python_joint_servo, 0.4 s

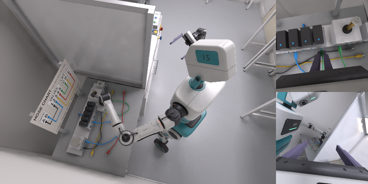R joints 29 31 25 123 -58 92 -43, 339 -172 354, 11 99 -7, 92 -8 39, 128. L joints 70 70 -67 91 -111 83 51, 527 485 58, 27 17 -95, 52 -86 0, 12. Torso joints 390. Base. Camera 8 609 1243, 30 -33 -89, -72 -69 1
right.servo_j([0.508, 0.549, 0.433, 2.149, -1.018, 1.611, -0.757])
right.gripper.move(0.128)
left.servo_j([1.230, 1.218, -1.171, 1.594, -1.939, 1.448, 0.894])
left.gripper.move(0.012)
torso.move(0.390)
base.move(0.000, 0.000, 0.000)

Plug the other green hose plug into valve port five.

right.servo_j([0.511, 0.548, 0.425, 2.146, -1.023, 1.609, -0.758])
left.servo_j([1.233, 1.197, -1.170, 1.543, -1.953, 1.431, 0.867])
left.gripper.move(0.000)
